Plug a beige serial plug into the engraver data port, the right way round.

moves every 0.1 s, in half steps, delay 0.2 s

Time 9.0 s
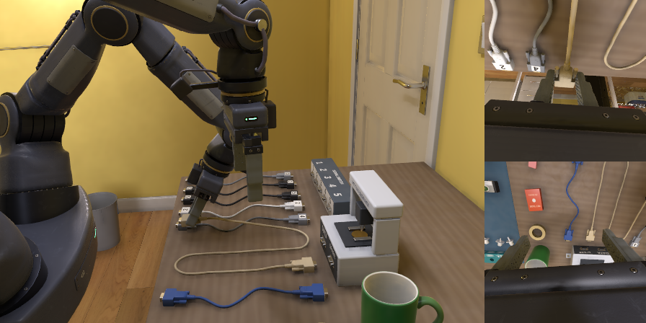C521 R500566403500600500482500598110e442477359 L467611462455589500499499400030e448501440

L537414496497554470500
L544426496498566481500
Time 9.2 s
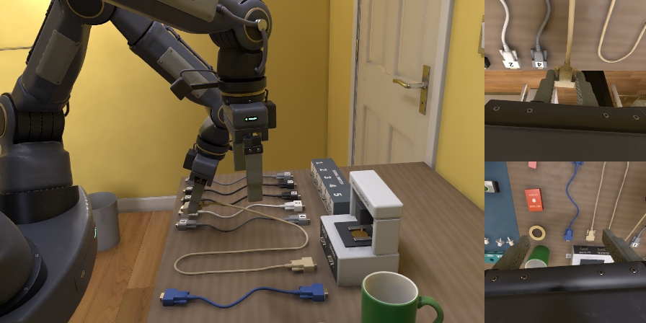C521 R500566403500600500482500598110e442477359 L469602461468595502491499400030e440492440

L544442496502570492500
L542454495504572497500
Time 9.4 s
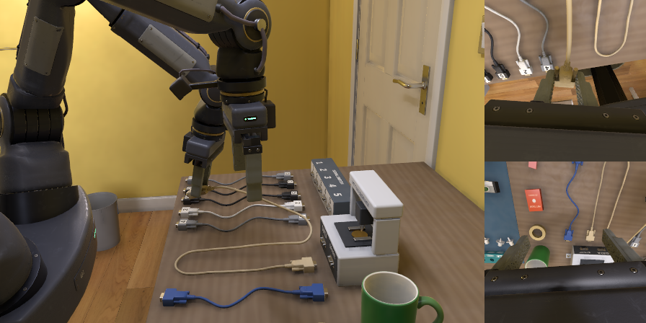C521 R499566403500600500482500598110e442477359 L473595461477597505474499403030e431485441

L541462497503572499500
L542468495504574502500
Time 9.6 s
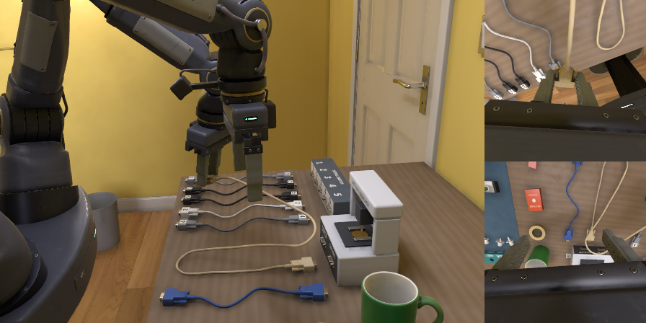C521 R500566403500600500482500598110e442477359 L479587460484598512445501417030e427482443

L542476495505574503500
L540484495507574503500
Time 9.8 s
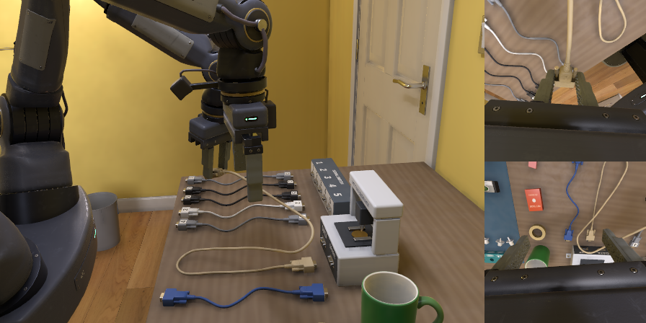C521 R500566403500600500482500598110e442477359 L483584460488598517424502435030e426481444

L539492492508572502500
L538500489507574499500
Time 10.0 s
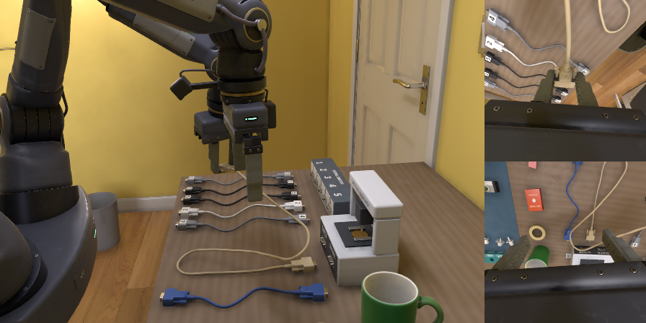C521 R500566403500600500482500598110e442477359 L488581459492597522409502458030e427481445

L539508487508574497500
L538516485511574496500
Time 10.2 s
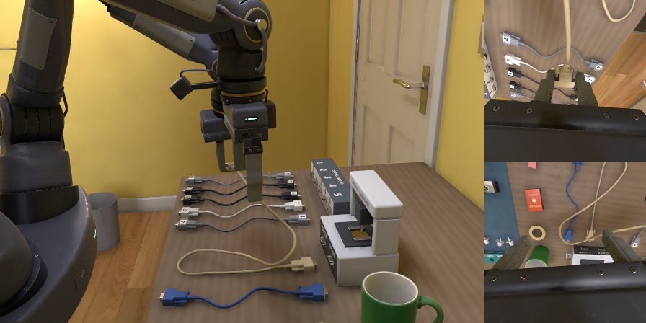C521 R500566403500600500482500598110e442477359 L493581458498596527401502485030e428481445

L539524483511572494500
L538532480511574494500
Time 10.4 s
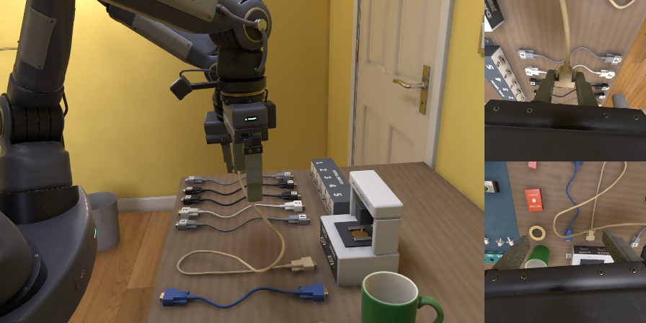C521 R500566403500600500482500598110e442477359 L497582457507595529401503512030e428482445

L536538479512572493500
L535544477511572492500
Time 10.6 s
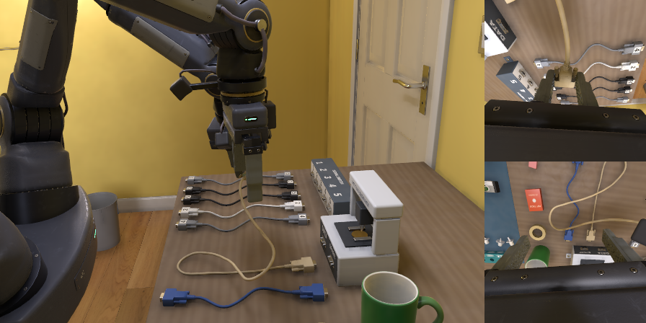C521 R500566403500600500482500598110e442477359 L501585455517594530408504539030e429482445

L534550474511572490500
L537554473510572489500
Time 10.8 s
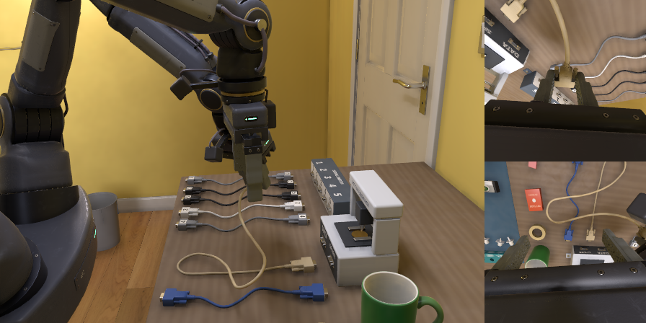C521 R500566403500600500482500598110e442477359 L506590452527592528422504562030e431484444

L540558472509572491500
L544564472508568493500
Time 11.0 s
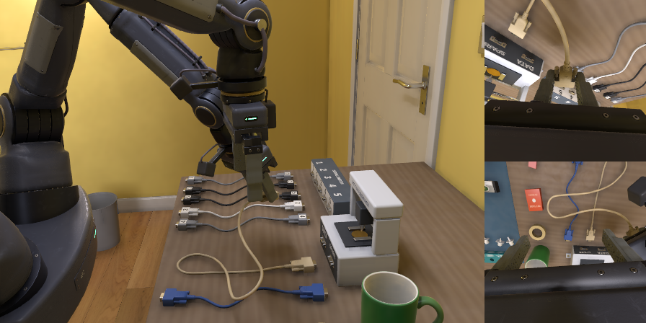C521 R500566403500600500482500598110e442477359 L510596449537590524442503581030e433485443

L545564475508558493500
L543560483504544495500
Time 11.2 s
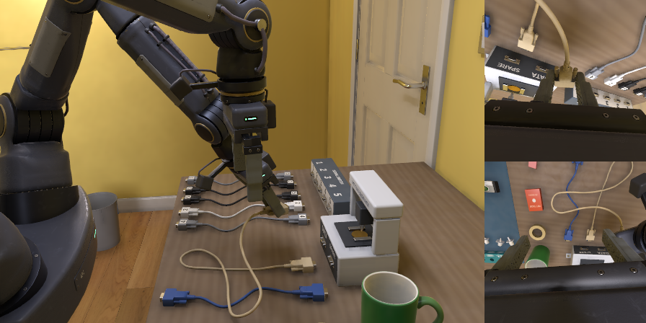C521 R500566403500600500482500598110e442477359 L514602446545588515465501594030e437489443

L538550489501528498500
L527536495498516499500
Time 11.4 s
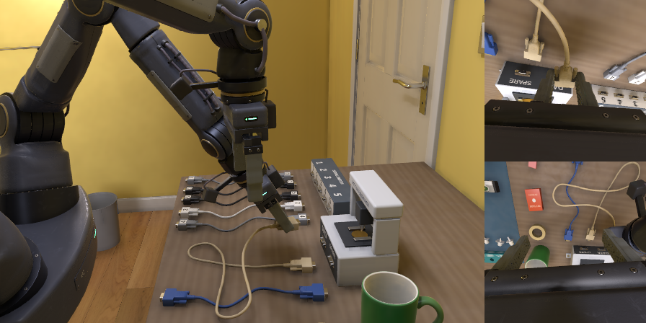C521 R500566403500600500482500598110e442477359 L519609443549587508485499599030e443494442

L515522496498508499500
L504508500
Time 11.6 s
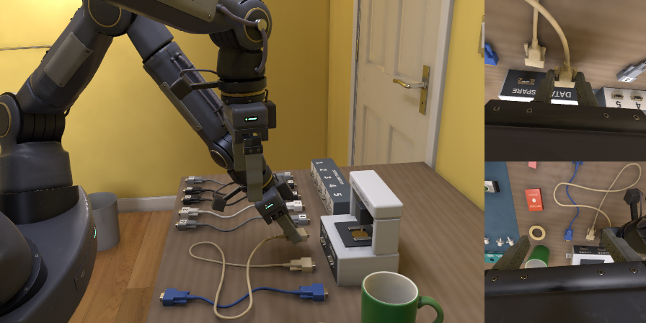C521 R500566403500600500482500598110e442477359 L523615442550586504494499600030e448498444

hold
L499498502
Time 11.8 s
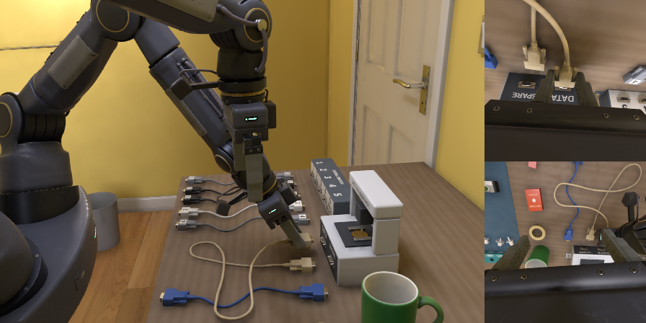C521 R500566403500600500482500598110e442477359 L525617442550586502496500600030e451501445

hold
hold
L502500501500502500500
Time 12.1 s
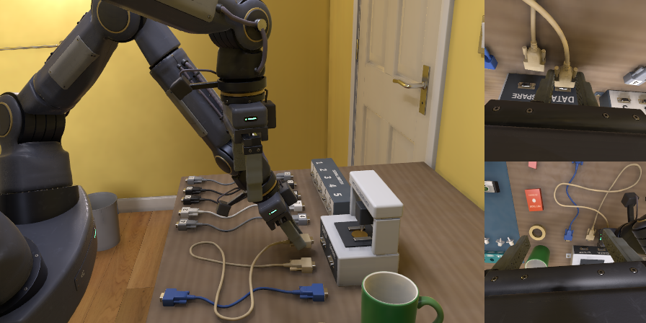C521 R500566403500600500482500598110e442477359 L525617442550586502496500600030e451501446

L504500500
L506502501500502500500
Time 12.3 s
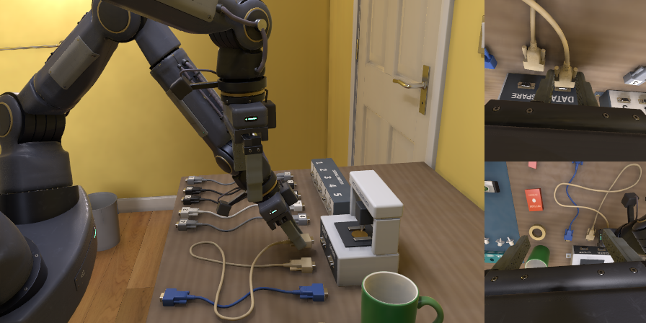C521 R500566403500600500482500598110e442477359 L525617442550586502496500600030e451501446

L508502502
L508502502501502498500
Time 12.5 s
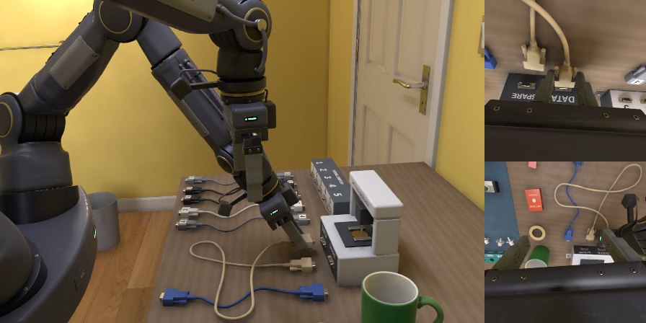C521 R500566403500600500482500598110e442477359 L526617442550586502497500600030e452502446

L508500502
L508498502
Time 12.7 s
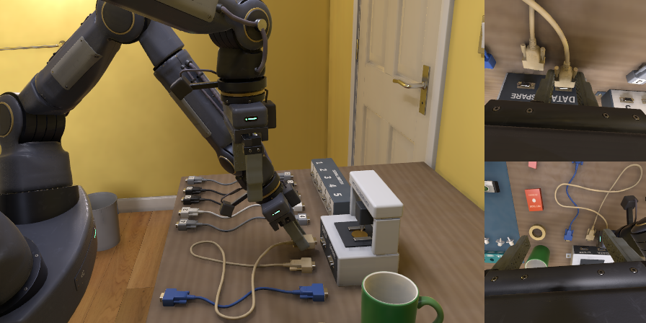C521 R500566403500600500482500598110e442477359 L527617442550586502497500600030e452502447

L510498502
L509498500
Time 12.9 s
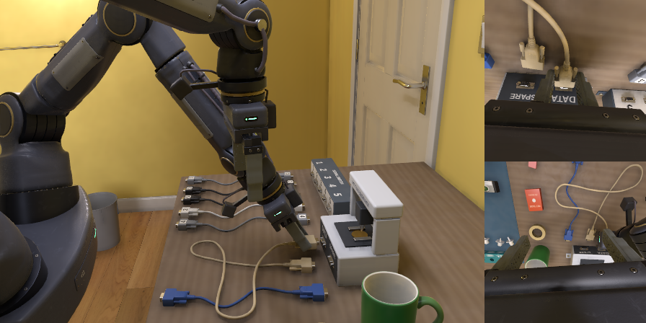C521 R500566403500600500482500598110e442477359 L528618442551586502498499600030e453503447

L511496501
L514496502
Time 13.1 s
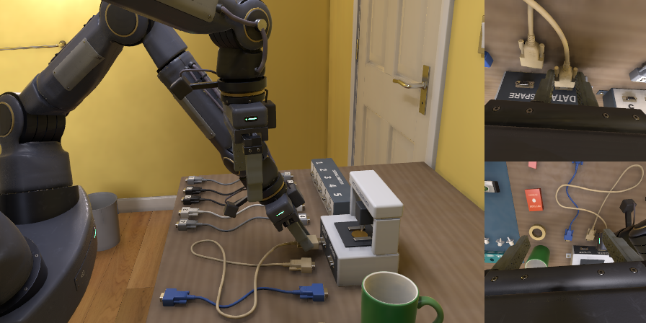C521 R500566403500600500482500598110e442477359 L529618442551586502498499600031e453503448

L517496501500500496500
L519496502
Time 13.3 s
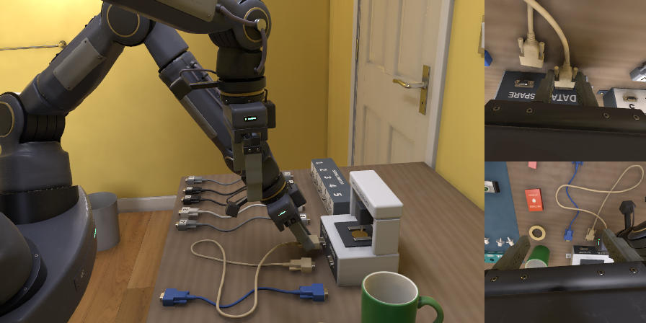C521 R499566403500600500482500598110e442477359 L529618442550587502498499600030e454504449

L521496503
hold
